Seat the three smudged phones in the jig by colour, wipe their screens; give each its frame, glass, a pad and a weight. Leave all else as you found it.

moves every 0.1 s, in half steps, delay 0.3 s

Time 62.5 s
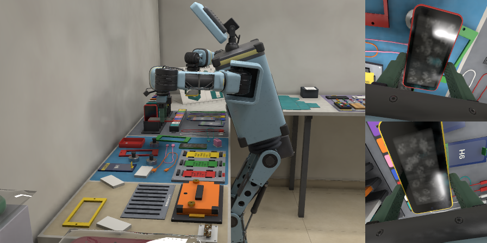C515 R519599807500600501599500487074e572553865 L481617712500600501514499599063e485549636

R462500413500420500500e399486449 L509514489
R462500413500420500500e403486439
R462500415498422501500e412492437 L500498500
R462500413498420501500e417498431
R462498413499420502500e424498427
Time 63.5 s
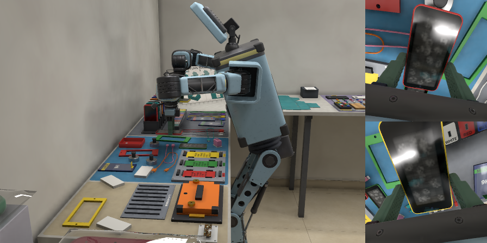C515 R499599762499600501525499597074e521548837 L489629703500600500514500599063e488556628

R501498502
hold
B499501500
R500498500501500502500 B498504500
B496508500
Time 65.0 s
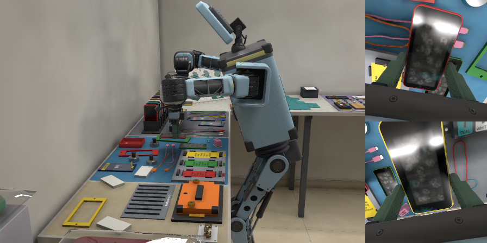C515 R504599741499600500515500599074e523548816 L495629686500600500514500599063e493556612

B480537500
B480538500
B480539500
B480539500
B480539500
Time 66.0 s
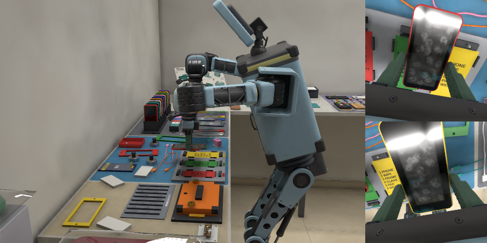C515 R519599698499600501515500599074e538548774 L510629642500600500514500599063e508556569

B484532500
B485529500
B486526500
B487524500
B489521500
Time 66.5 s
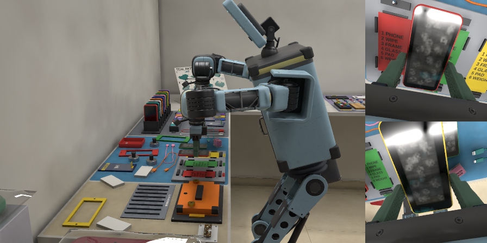C515 R525599678499600501515500599074e545548754 L517629623500600500514500599063e515556549

B491517500
B493514500
B495510500
B497507500
hold
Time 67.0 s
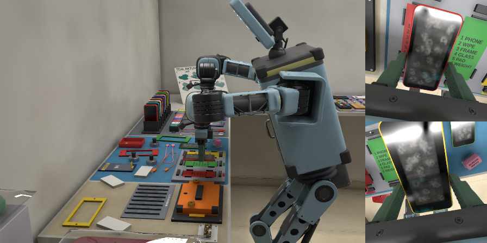C515 R530599666499600501515500599074e549548741 L521629611500600500514500599063e520556536

hold
hold
hold
hold
hold
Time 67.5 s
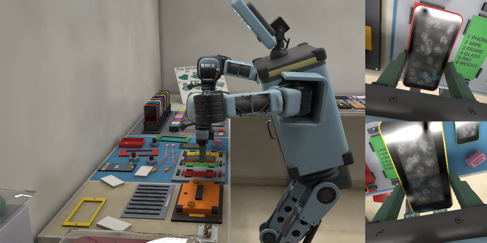C515 R530599664499600501515500599074e550548737 L522629608500600500514500599063e521556533

hold
hold
R500532500
R499568498
R499598498
R499610496
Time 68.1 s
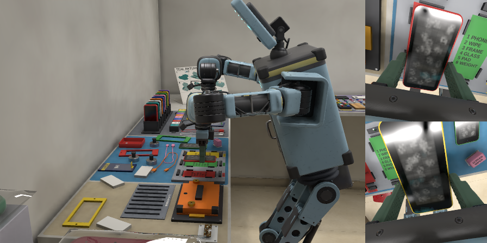C515 R530599664499600501515500599074e550548738 L522629608500600500514500599063e521556533

R499614496e497560495
R499610496e498556492
R499592496500502500500e500548492
R499568498e502536493
R500534500e501518498
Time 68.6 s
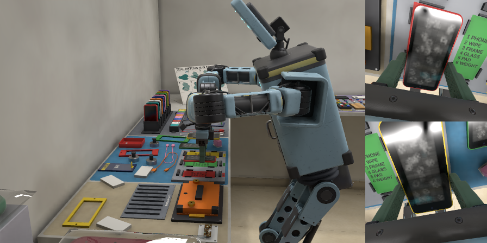C515 R530624663499600501515499599074e549562737 L522629608500600500514500599063e521556533

R500510500e500506500
hold
hold
hold
R498502499498498501500
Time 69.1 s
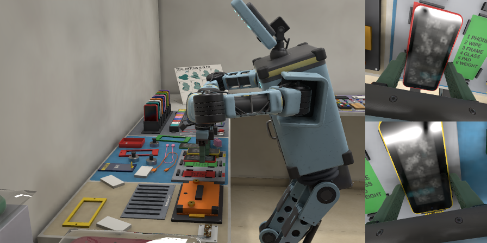C515 R530640663499600501516499599074e549571735 L522629608500600500514500599063e521556533

R495502497
R498504499
R499506498
R500508500
R500508500
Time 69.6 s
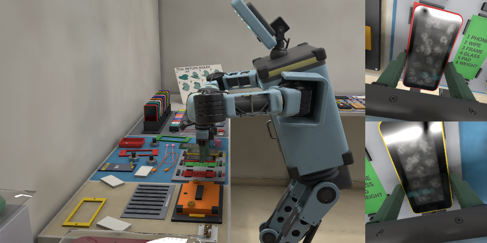C515 R529640662499600500515500599074e549571735 L522629608500600500514500599063e521556533

R500508500
R500508500
R500506500
hold
hold
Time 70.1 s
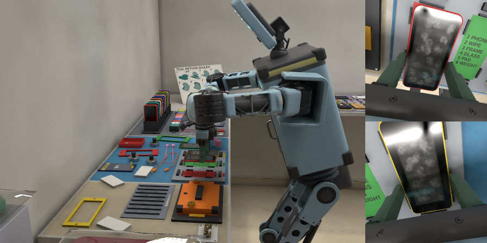C515 R529643662499600500515500599074e549572735 L522629608500600500514500599063e521556533

R500502500499500498513
hold
hold
hold
R499478504 L499512498
R497440511 L496538493
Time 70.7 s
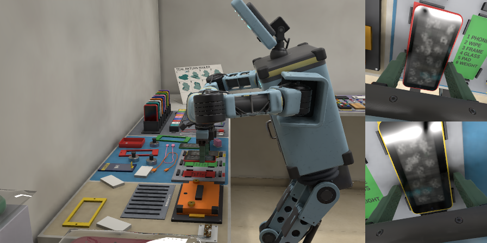C515 R529643662500600500515500599087e549573734 L522629608500600500514500599063e521556533

R488426540 L495554489502502499500
R475442583500498500500 L495554491
R467466615500498500495 L497538495
R462486628e569478571 L498516499500500500500
R464496621e563484558
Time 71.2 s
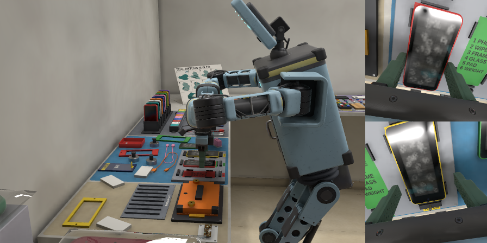C515 R528633666499600500515500599087e551567738 L521635607500600501515499599063e521560532

R471500599e548490539
R482500563
R491498529 L500498500
hold
hold
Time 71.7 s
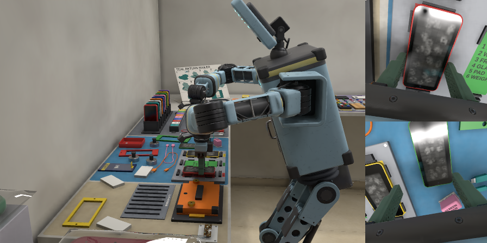C515 R519629696500600500514500599082e567562755 L521641606501600501515499599063e521563531

hold
hold
R501530498 L500504500
R503560497 L500510500
R504568499502502499500 L500512500
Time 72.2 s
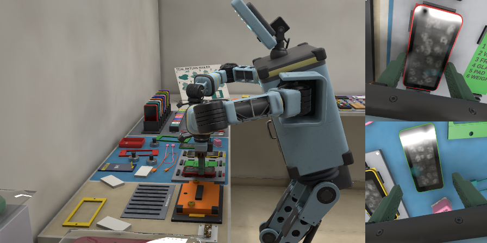C515 R518629700500600500514500599082e569561756 L521641606501600501515499599063e521563531

R500556500 L500510500
R499546498 L500510500
R502536499 L502508499
R500520500 L500504500
hold
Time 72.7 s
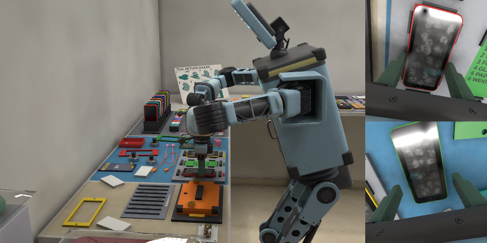C515 R519641700500600501515499599082e568567755 L521643606500600501515499599063e521565532

R500500500
R500500500500500500460
R500500500500500500460
R500500500500500500460
R500500500500500500490
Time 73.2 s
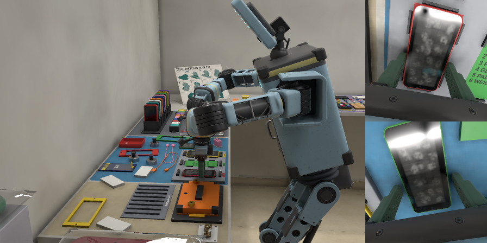C515 R519646700500600501515499599082e567570754 L521644606501600501515499599063e521565532

R500500500500500500490
R500500500500500500490
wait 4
L500502500500500500513
hold
hold
hold
R499478498 L499478498500498500500
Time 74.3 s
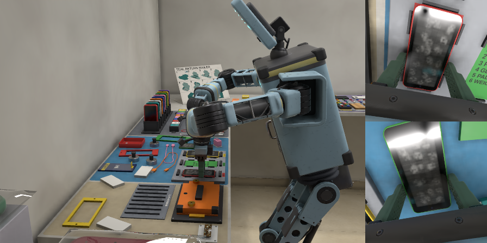C515 R519646700500600501515499599069e567570754 L521644606501600501515499599069e521565532

R499440496 L495440495500496500500
R501418475 L475424476500482500500
R507422434e467466478 L444438447500462500500e522458453
R510448398e442478454 L419462422499446498525
R508474378e428494432 L404482412500438500500
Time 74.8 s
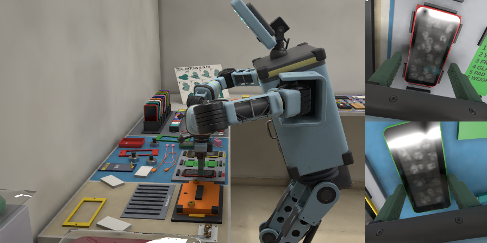C515 R519641699500600501515499599069e568567755 L520638606500600501514499599076e522562530

R510496369e424506419 L401498409500436500500
R512500368e427508408 L403500410500436500500
R512500368e434510400 L403500410498436501500
R512500368e440510394 L403500408498436501500
R512510377 L401500409498436501500
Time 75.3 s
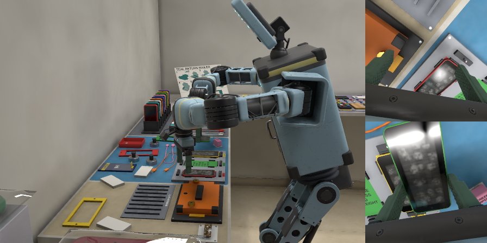C515 R521629673500600501515499599069e553563741 L499629587501600501466499594101e529556517

R510522392 L403500410501436502500
R506540422 L404500412501436502500
R504556462 L403500410498436501500
R501548489 L412498420498442501500
R499524502 L429500436498454501500
